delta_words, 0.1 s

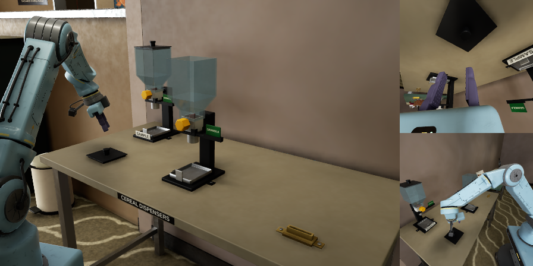R -333 356 1200, 36 93 2, -15 4 99, 38. Base. Camera 1202, 0 31 95, 100 0 0

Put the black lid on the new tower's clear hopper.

R left 16 down 37 away 12 tipaway 1 ccw 6 tipleft 1 B500500500
